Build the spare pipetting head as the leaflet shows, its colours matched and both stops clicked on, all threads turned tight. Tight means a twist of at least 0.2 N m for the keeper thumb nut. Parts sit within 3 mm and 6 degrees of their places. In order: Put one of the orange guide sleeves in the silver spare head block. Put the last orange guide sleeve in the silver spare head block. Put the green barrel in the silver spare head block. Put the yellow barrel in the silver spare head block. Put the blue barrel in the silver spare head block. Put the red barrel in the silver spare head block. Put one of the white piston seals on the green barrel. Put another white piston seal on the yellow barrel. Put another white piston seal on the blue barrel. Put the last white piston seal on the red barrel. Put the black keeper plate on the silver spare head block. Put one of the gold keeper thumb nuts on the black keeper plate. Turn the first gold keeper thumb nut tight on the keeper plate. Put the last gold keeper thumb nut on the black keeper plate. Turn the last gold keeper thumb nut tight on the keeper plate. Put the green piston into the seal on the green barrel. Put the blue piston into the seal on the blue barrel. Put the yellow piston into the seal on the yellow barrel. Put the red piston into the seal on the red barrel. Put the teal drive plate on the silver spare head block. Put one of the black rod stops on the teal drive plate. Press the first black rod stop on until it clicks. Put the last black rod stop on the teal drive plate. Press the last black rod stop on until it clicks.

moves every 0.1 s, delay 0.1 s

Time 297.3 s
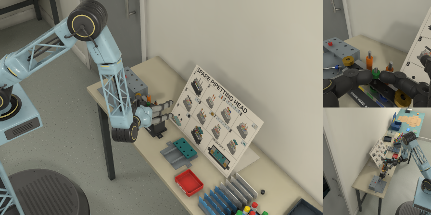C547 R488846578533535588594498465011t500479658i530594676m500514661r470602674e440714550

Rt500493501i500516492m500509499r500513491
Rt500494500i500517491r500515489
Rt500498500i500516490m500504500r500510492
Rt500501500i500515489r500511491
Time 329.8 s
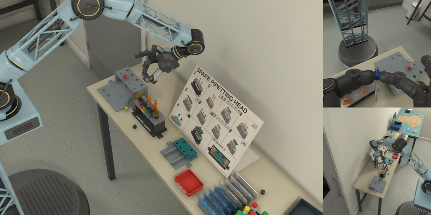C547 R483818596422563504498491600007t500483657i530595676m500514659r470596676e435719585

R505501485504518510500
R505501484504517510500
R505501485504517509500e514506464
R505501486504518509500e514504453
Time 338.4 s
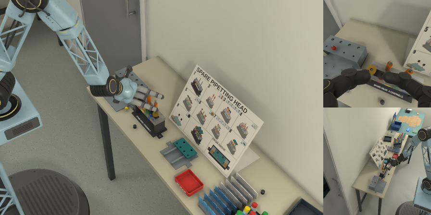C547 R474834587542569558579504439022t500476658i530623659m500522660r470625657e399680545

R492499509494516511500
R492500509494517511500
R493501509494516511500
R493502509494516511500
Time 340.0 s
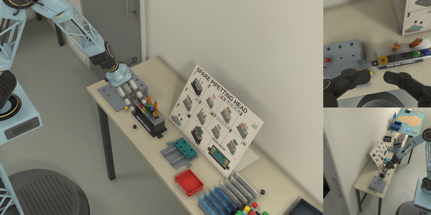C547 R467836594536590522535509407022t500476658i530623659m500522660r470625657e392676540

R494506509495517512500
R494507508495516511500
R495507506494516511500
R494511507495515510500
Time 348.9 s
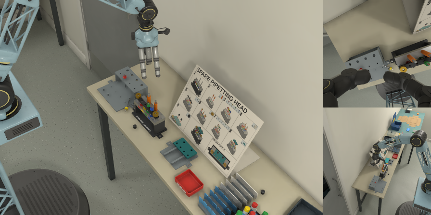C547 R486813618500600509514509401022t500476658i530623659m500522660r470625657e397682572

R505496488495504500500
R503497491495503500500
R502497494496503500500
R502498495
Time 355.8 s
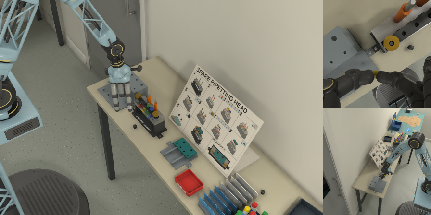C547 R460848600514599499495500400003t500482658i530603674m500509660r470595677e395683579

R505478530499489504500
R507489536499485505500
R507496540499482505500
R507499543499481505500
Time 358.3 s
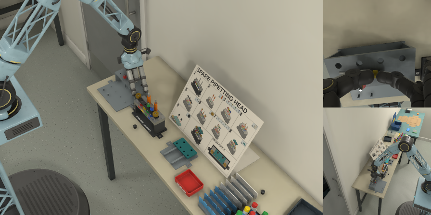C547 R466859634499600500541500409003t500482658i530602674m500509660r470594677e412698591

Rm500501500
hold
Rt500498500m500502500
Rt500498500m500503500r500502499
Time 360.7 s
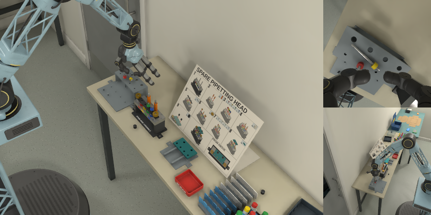C547 R466851634500600499594500465023t500476658i530625657m500522660r470622659e413695580

R500499501500466500500
R500499500500465500500
R500499500500466500500
R499500499500466500500e512505484
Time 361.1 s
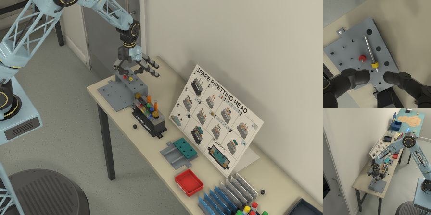C547 R466851634501600499599500512023t500476658i530625657m500522660r470622659e417696576

R499500500500466500500
R500500499500466500500
R500500500500466500500
R500500500500466500500
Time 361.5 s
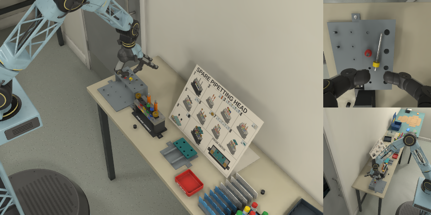C547 R466851634501600500582499557023t500476658i530625657m500522660r470622659e421697570

R500500500500465500500
R499500500500465500500e512508484
R499500500499466500500
R500500500499466500500
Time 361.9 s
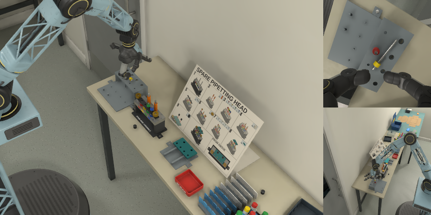C547 R465851634501600500546500589023t500476658i530625657m500522660r470622659e425700564

R500500501500466500500
R499500500500466500500
R499499499500466500500e512510484
R499500500500466500500
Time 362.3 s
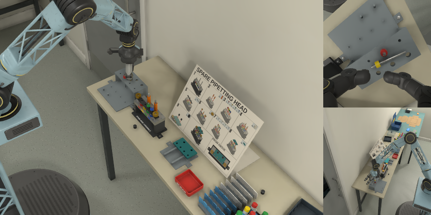C547 R465851634501600500500500600023t500476658i530625657m500522660r470622659e429703559

R500501500500466501500
R500500500500465500500
R500500500499465500500
R499500500500466500500
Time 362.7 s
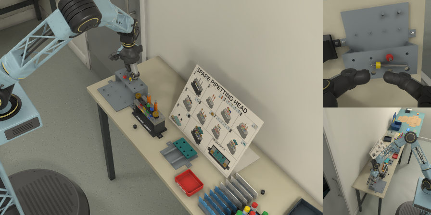C547 R465851634501600500453500588023t500476658i530625657m500522660r470622659e433707552

R499501500500466500500e512513486
R500501500500466500500
R500500500500466500500
R500500500500466500500
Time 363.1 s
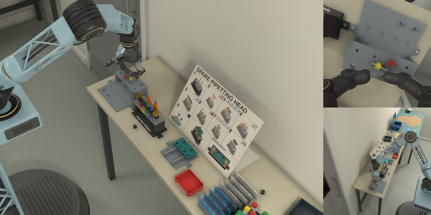C547 R465851634500600500417500556023t500476658i530625657m500522660r470622659e438711547

R499500500500465500500e510514487
R499501500500465500500
R500501500500466500500
R500500500500466500500e510514489
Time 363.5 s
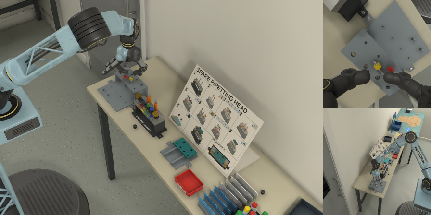C547 R465851634500600500401500511023t500476658i530625657m500522660r470622659e441717542

R500500500500466499500
R500502500500466500500
R499506501500473500500e509515494
R499513500e508514499
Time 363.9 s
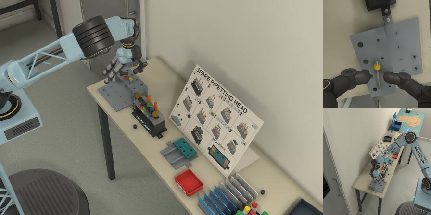C547 R465852635500600500407500464023t500476658i530625657m500522660r470622659e445722538

R499514500e505510502
R499509500500500500500
hold
hold
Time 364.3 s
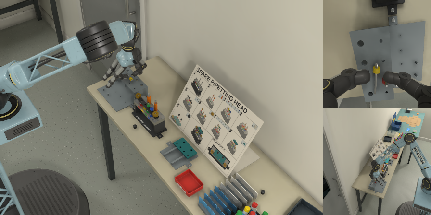C547 R464856635500600500409500458023t500476658i530625657m500522660r470622659e447727538

hold
R500504500
R500509501
R500512501
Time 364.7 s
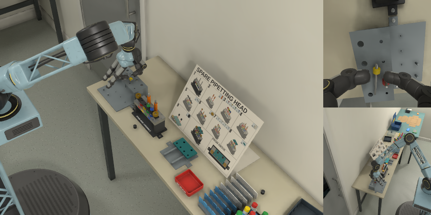C547 R464857634500600500409500458023t500476658i530625657m500522660r470622659e448727538

R500511501
R500508500
R500507500
hold
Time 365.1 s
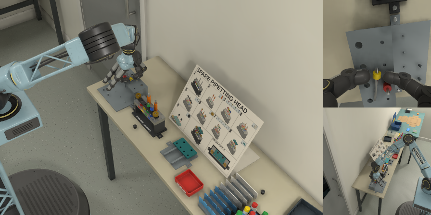C547 R464861635500600500409500458023t500476658i530625657m500522660r470622659e449729539

R500502500
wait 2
Rt500503500m500497500r500503497
Rt500505500m500495500
hold
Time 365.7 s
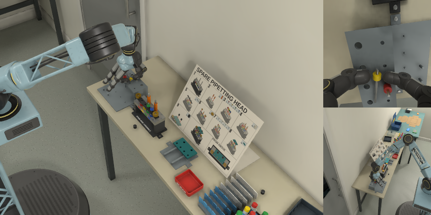C547 R464862635500600500409500458021t500477658i530625657m500520660r470622660e449729540

Rt500504500m500496500r500503497
Rt500503500m500496500
Rt500498500m500500501
Rt500500499i500498501m500498499r500503497
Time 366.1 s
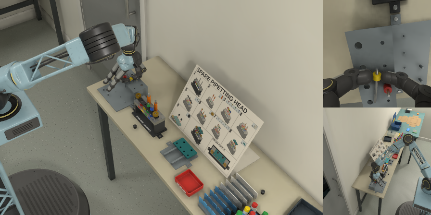C547 R464862635500600500409500458013t500480658i530625657m500516660r470621660e449729540

Rt500502498i500495504m500495497r500499500
Rt500504498i500493506m500494497r500495504
Ri500492506r500493505
Rt500505499i500492506m500494498r500494504
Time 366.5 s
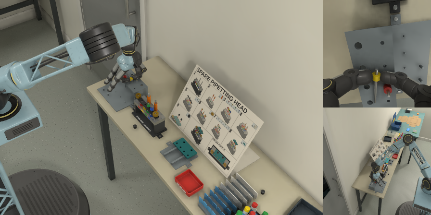C547 R464862635500600500409500458011t500480657i530620661m500515659r470615665e449729540

Ri500492506r500496503
Ri500492505
Ri500492505m500493497r500502499
Ri500492505
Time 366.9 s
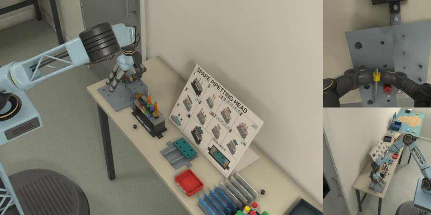C547 R465862635500600500409500458011t500481658i530610668m500515659r470608670e449729540

Rt500506497i500492505m500490495r500501499
R500496500t500511494m500483490r500502498
R500492500t500516491i500495503m500475485r500502499
R500485500i500496502r500497502
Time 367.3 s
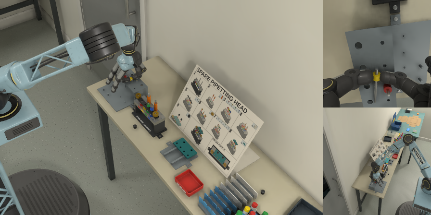C547 R465861635500600500409500458009t500482657i530601673m500514659r470609669e449729539

R499479500t500516491i500496502m500475485r500494504e495491495
R499470500r500496502e492486493
R500464500i500497501r500498501e489483492
R500460500t500516490i500497501r500498501e487481492
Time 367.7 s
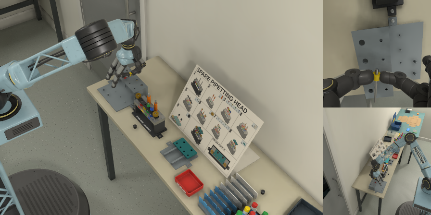C547 R464852635500600500409500458008t500482657i530598675m500514659r470605672e447725537

R500458499499500500500r500496502e486481491
R501453496e484479488
R503451492499500500500
R505462487494502498500r500497501
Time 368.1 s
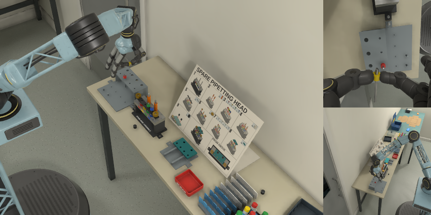C547 R465834634500600499409500458008t500482657i530595676m500514659r470601674e441717533

R506479484488504496500
R506492485483505494500r500497501
R507496484481505494500r500496502
R507498483480505493500
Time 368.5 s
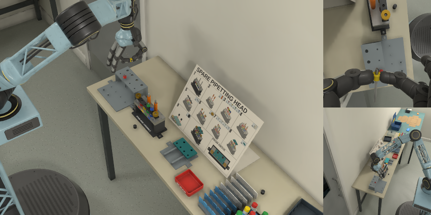C547 R467826627505598483407499463008t500482657i530595676m500514659r470598675e434708537

R507500481480506493500e498498534
R508501479480506493500
R509502477480506493500
R509503477480505493500
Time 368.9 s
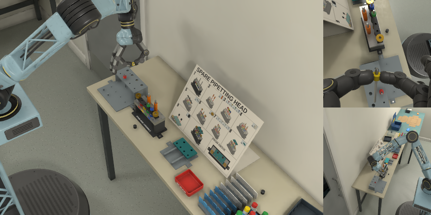C547 R470825618511590458404498471008t500482657i530595676m500514659r470595676e433707550

R509503478480505493500
R509503477480505493500
R510503477479505494500e508515528
R509503477479506495500e511519526
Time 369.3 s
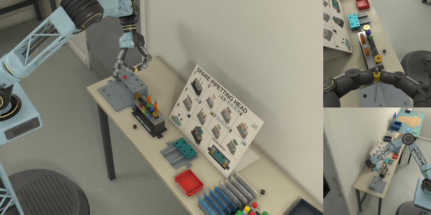C547 R474825609514575435402499478008t500482657i530595676m500514659r470595676e434709561

R510503476479506496500e510520527
R510504476479505497500e503515533
R509503477479505497500e496511541
R509503477479505497500e492510545
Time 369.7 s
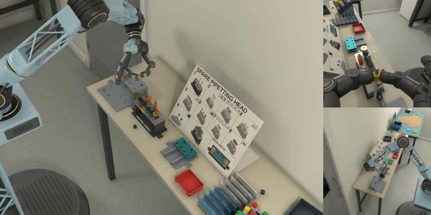C547 R477826599511553416401498486008t500482657i530595676m500514659r470595676e437715571

R510503476479505497500e492512545
R510503476480505497500e493516545
R509504478480505497500e494520544
R508506481480505497500e496526542
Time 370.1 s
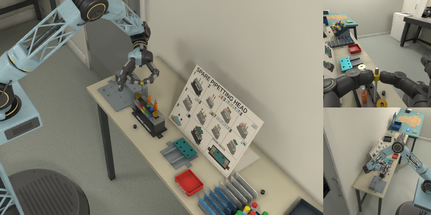C547 R481826589505528404400498494008t500482657i530595676m500514659r470595676e435720588

R507508484482504497500e498529538
R506512487488503498500e497523530
R504515490e496515522
R502511494e497507512
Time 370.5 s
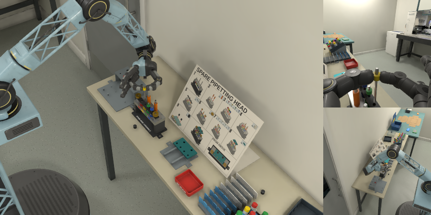C547 R483829583500508400400500500008t500482657i530595676m500514659r470595676e434730603

Re498502505
hold
hold
R500503499501500501500e498500503
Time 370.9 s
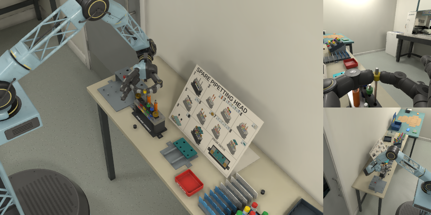C547 R483831582500508400400500500008t500482657i530595676m500514659r470595676e433732606

R500506498e498503506
R499508499e497505509
R500507500e496505510
R500504500e497503507
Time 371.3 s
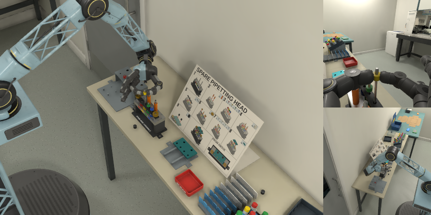C547 R483834581500508400400499500008t500482657i530595676m500514659r470595676e432733608

Re499501503
hold
hold
hold
R500504500499500500500e499505506
